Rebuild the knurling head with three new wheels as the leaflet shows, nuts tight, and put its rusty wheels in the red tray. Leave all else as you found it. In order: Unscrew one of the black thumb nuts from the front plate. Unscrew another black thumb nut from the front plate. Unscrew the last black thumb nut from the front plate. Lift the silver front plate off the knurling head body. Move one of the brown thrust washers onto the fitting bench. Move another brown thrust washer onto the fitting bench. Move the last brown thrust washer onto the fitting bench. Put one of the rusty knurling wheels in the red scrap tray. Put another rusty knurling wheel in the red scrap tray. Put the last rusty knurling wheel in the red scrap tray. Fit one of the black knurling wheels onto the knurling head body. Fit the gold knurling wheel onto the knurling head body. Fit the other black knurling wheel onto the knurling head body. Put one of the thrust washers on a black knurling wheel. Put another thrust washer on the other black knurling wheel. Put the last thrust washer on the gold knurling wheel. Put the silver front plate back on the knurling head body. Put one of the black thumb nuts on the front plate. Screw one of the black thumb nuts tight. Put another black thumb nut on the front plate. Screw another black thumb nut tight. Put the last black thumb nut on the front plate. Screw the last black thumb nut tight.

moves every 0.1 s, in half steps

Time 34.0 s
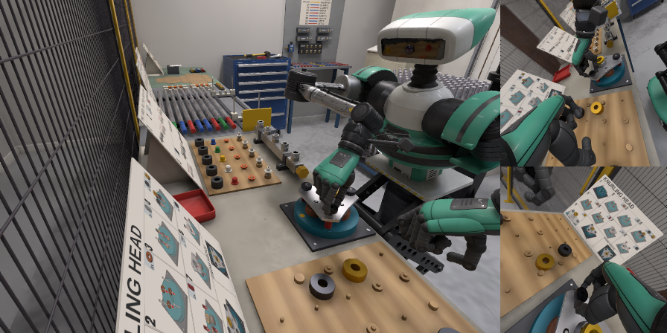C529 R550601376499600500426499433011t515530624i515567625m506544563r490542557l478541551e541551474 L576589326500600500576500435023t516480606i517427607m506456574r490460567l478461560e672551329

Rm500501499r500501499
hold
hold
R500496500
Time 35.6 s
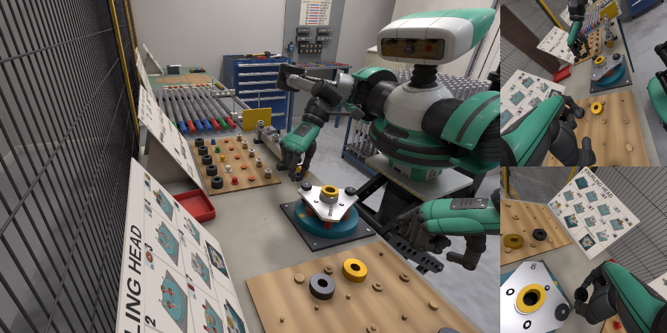C529 R531593403500600500427499432011t515530623i515567625m506545562r490543556l478541551e537550502 L576589326500600500576500435023t516480606i517427607m506456574r490460567l478461560e672551329

R432502593
R436516589500498500500
R440542579500498498500
R453570562
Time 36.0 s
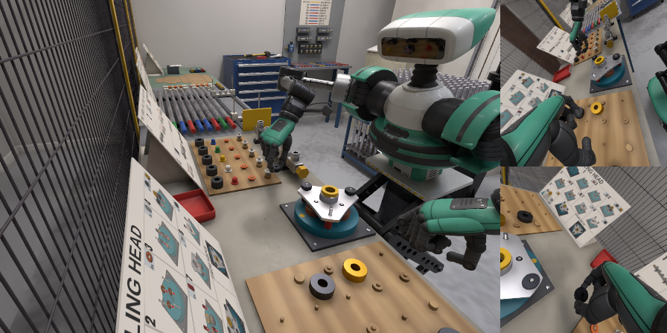C529 R519599420500600499428500430011t515530623i515567625m506545562r490543556l478541551e539555521 L576589326500600500576500435023t516480606i517427607m506456574r490460567l478461560e672551329

R470592541e510536542
R485594523500498500500
R492586510
R496564504
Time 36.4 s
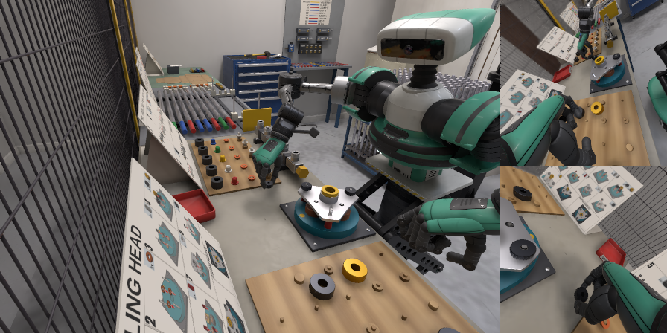C529 R515615424500600499429500430011t515530623i515567625m506545562r490543556l478541551e540562527 L576589326500600500576500435023t516480606i517427607m506456574r490460567l478461560e672552329

R500546502t501513496
R502526500t500506498i501493498
Rt500499500i500501500
hold
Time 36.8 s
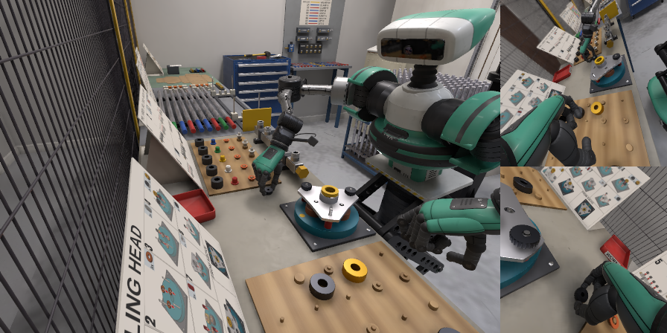C529 R515621424500600499429500430013t515528624i515568625m506545562r490543556l478541551e540565527 L576589326500600500576500435023t516480606i517427607m506456574r490460567l478461560e672552329

Rt500499500i500502500
Rt500498500i500502500
Rt500497500i500503500
Rt500491500i500507500m500499505r500498503l500499501
R500500500i500505500m500499506r500498506l501498505
Rm500500506r500498506l501499504
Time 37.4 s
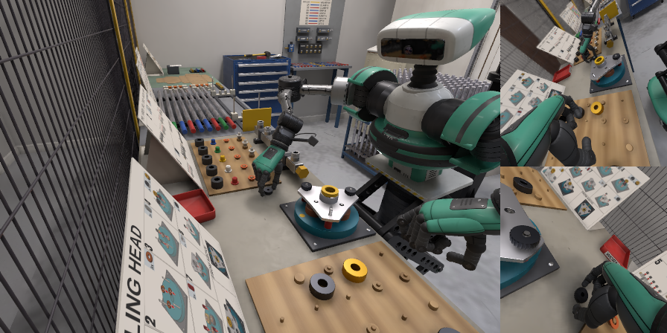C529 R515621424500600499429500430024t514520624i515575625m506544567r490541559l478540553e540565527 L576589326500600500576500435023t516480606i517427607m506456574r490460567l478461560e672552329

Rt500497501m500500506r500500503l500500504
Rm500499505r500500502l500499504
Rm500499504r500500502l501499504
Rt501500500r500500502
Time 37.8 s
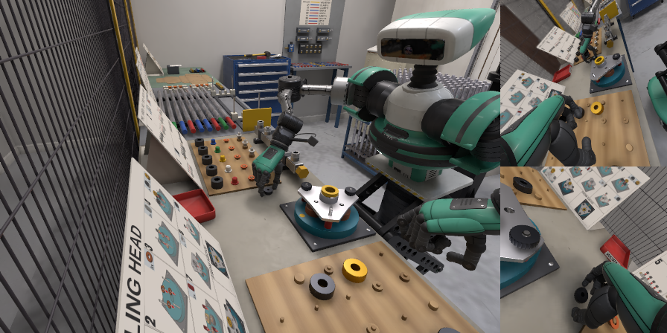C529 R515621424500600499429500430027t514517625i515576625m506543573r490540563l478539558e540565527 L576589326500600500576500435023t516480606i517427607m506456574r490460567l478461560e672552329

Rr500500502
Rr500500502l500500501
R500494500i500501500
R500480500
R500460500
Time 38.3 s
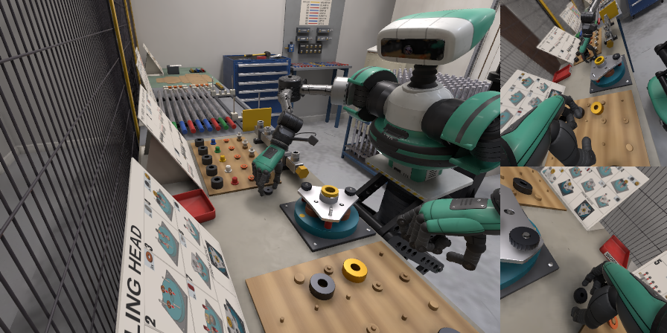C529 R515620424500600499429500430027t515517624i515576625m506543574r490540566l479539560e540565527 L576589326500600500576500435023t516480606i517427607m506456574r490460567l478461560e672552329

R502440500500502500500e500470500
R506424498500504500500e500462496
R515408487500508500500e495460482
R527406477502512500500e493456472
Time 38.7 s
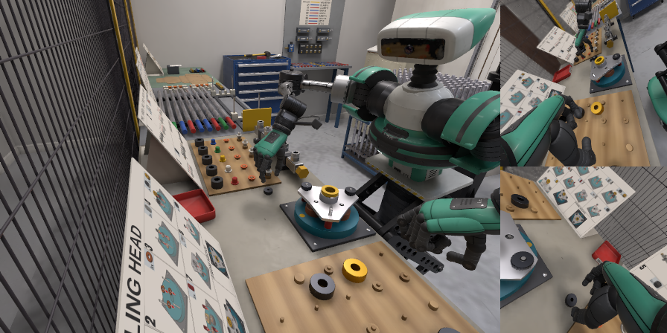C529 R517606423500600499427499432028t515517624i515576625m506543574r490540566l479539560e540558526 L576589326500600500576500435023t516480606i517427607m506456574r490460567l478461560e672551329

R546422462502514500500
R564440449502514500500
R577472440500512500500
R577490440500510500500
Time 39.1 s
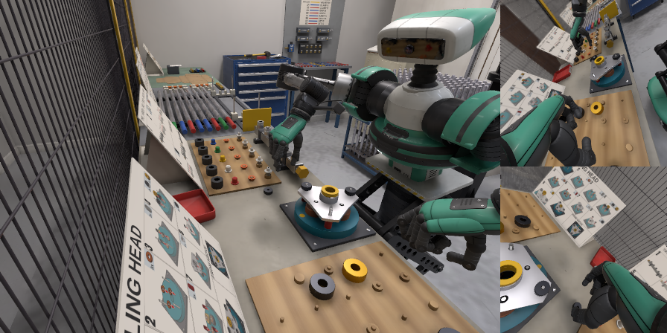C529 R528593414500600499421500439028t515517624i515576625m506543574r490540566l479539560e538551514 L576589326500600500576500435023t516480606i517427607m506456574r490460567l478461560e672551329

R570504447500508500500
R556508455500506500500e497486438
R535516472500504500500
R517518487
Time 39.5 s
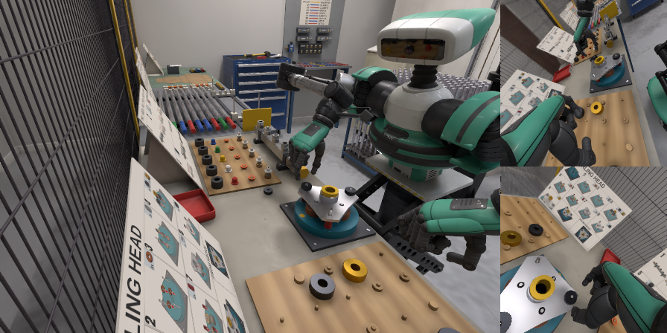C529 R539595405500600499418499443028t515517624i515576625m506543574r490540566l479539560e537549502 L576589326500600500576500435023t516480606i517427607m506456574r490460567l478461560e672552329

R506514496
hold
hold
hold
R500512500
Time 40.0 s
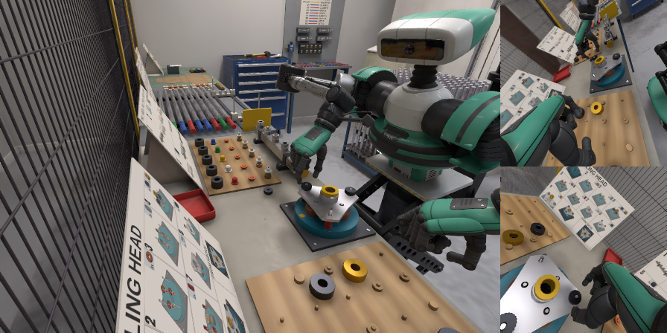C529 R540597404500600499418500443028t515517624i515576625m506543574r490540566l479539560e536550501 L576589326500600500576500435023t516480606i517427607m506456574r490460567l478461560e672552329

R500522500
R500530500
R502526502500500502500
R511518512
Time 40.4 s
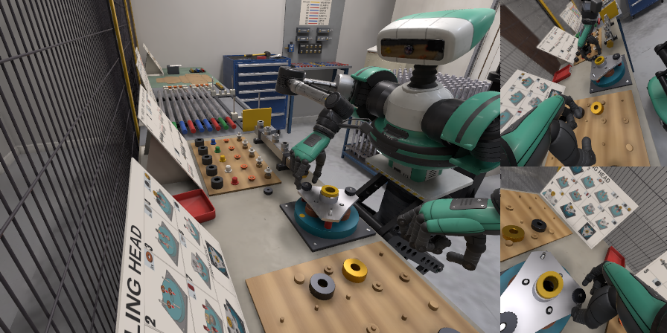C529 R540602404500600500418500443028t515517624i515576625m506543574r490540566l479539560e536552501 L576589326500600500576500435023t516480606i517427607m506456574r490460567l478461560e672552329

R517504519
R519500519
R516498509
R520500497i501495500
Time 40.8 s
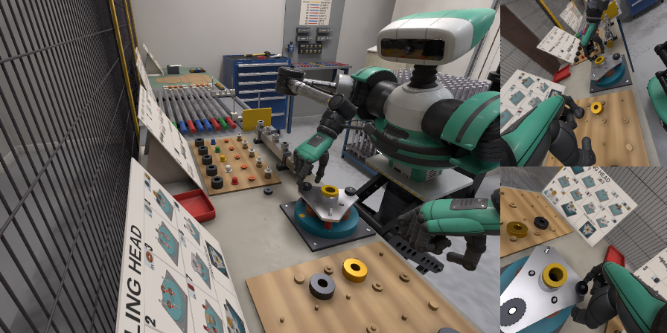C529 R543603407499600499418499443030t515517624i515582625m506543574r490540566l479539560e536553503 L576589326500600500576500435023t516480606i517427607m506456574r490460567l478461560e672552329

R524500491i501491500
R526498491i501489500
R526498495i502486500
R526500505i502484499
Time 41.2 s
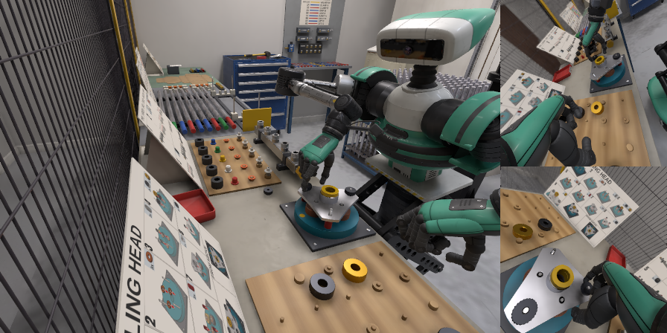C529 R546603405499600499418499443032t515517624i514585626m506543574r490540566l479539560e536552499 L576589326500600500576500435023t516480606i517427607m506456574r490460567l478461560e672552329

R521500513i501483499
R513500519i500485498
R503498522e501494516
R497498522i499497500e501492520
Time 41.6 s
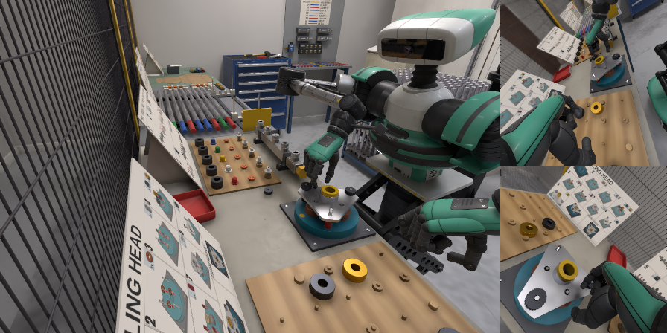C529 R550603407499600499418499443023t515517624i517567624m506543574r490540566l479539560e536552501 L576589326500600500576500435023t516480606i517427607m506456574r490460567l478461560e672552329

R493500520i499504501
R489500521i499508501
R483500519i499510501
R475500513i498511501
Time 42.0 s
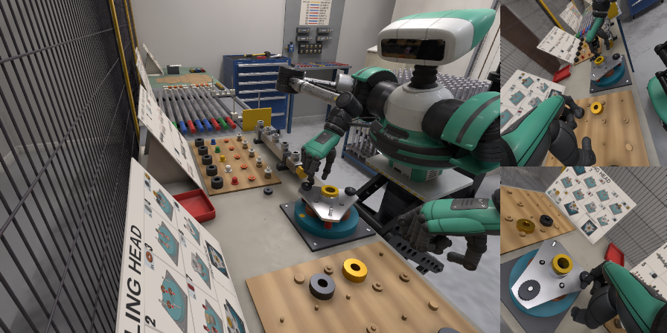C529 R548602411499600499418499443023t515517624i516568625m506543574r490540566l479539560e536552506 L576589326500600500576500435023t516480606i517427607m506456574r490460567l478461560e672552329

R472502505i498512501
R472502495i498513501
R473502485i498514501
R483500479i499512500
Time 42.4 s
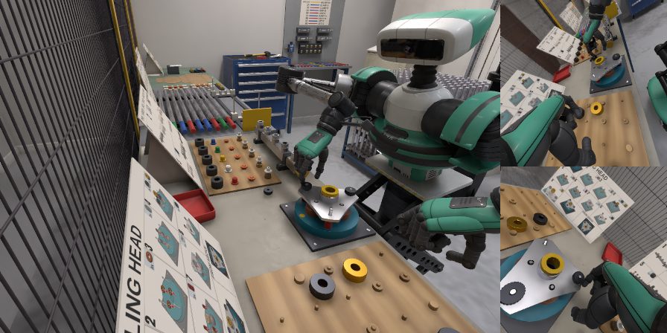C529 R543603412499600499418499443028t515517624i514577626m506543574r490540566l479539560e536553507 L576589327500600500576500435023t516480606i517427607m506456574r490460567l478461560e672552329

R493500476i500507500
R505498480i501498500
R513498483i501494500
R519498483i501493500
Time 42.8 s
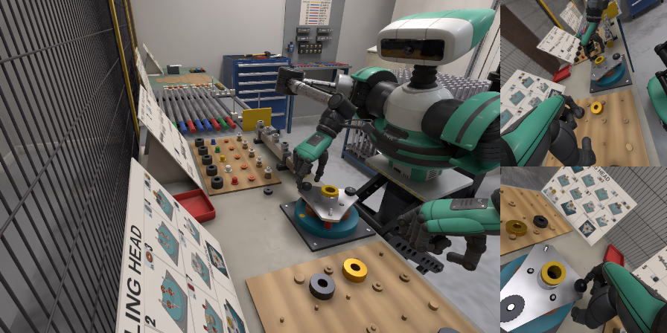C529 R543603408499600500418499443031t515517624i513583625m506543574r490540566l479539560e536553503 L576589326500600500576500435023t516480606i517427607m506456574r490460567l478461560e672552329

R523500483i502492500
R527500487i503489500
R528500497i502487499e501492488
R526498505i502486499
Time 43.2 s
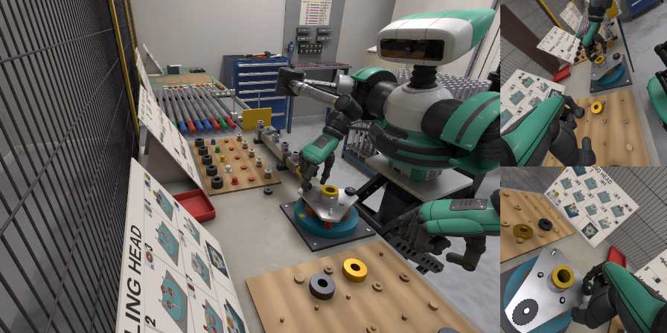C529 R547603404499600499418499443031t515517624i516584626m506543574r490540566l479539560e536552499 L576589326500600500576500435023t516480606i517427607m506456574r490460567l478461560e672552329

R521500513i501485499
R513500519i500486499
R505500524i499492499
R497500524
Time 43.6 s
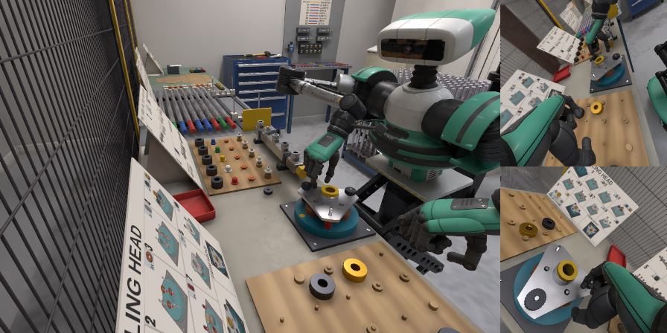C529 R550603407499600499418499443023t515517624i517568625m506543574r490540566l479539560e536552501 L576589326500600500576500435023t516480606i517427607m506456574r490460567l478461560e672552329

R493500520i499502500
R487500519i498505500
R483500519i498507501
R477500513i498508501
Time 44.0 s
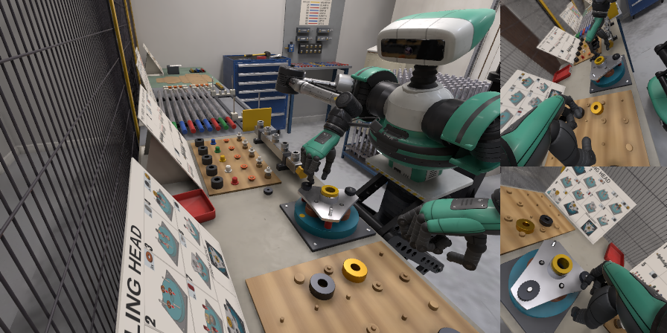C529 R548602411499600499418499443023t515517624i516567624m506543574r490540566l479539560e536552506 L576589326500600500576500435023t516480606i517427607m506456574r490460567l478461560e672552329

R472500505i498510501
R472502495i499511501
R475502487i499512501
R485502481i500512501
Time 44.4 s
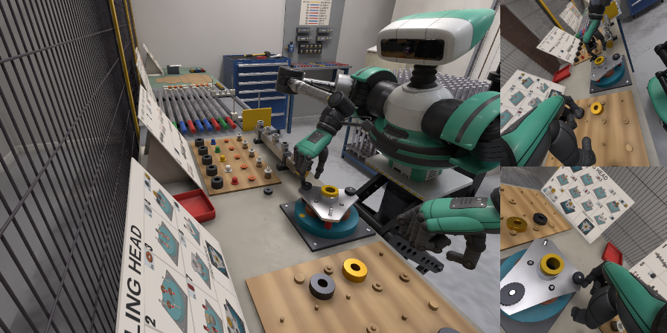C529 R543603412499600499418499443026t515517624i514574625m506543574r490540566l479539560e536553507 L576589327500600500576500435023t516480606i517427607m506456574r490460567l478461560e672552329

R493500476
R505498478e501492476
R513498481i501499500
R521498483i501495500
